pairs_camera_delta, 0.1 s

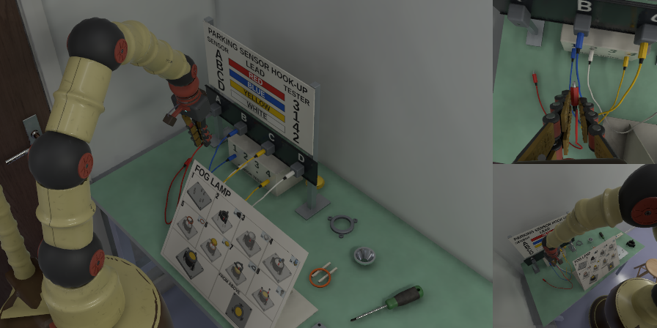R -121 -70 1945, 16 59 79, 79 40 -46, 11. Camera 1496, -4 -72 -69

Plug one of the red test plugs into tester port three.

position x=+55 y=+6 z=+9 rotation rx=-8.3 ry=+8.4 rz=+3.6 grip=-11
